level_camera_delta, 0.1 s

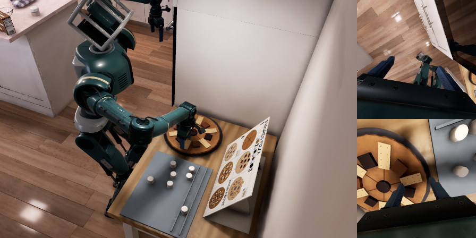R 67 1115 985, -1 100 0, -43 0 -90, 66. L -102 913 1639, 1 100 0, 45 0 -89, 110. Base. Camera 1176, 2 70 71, 100 -3 0

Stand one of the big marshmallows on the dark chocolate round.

R477498456500521500497 L500499500500500500500 B500500500
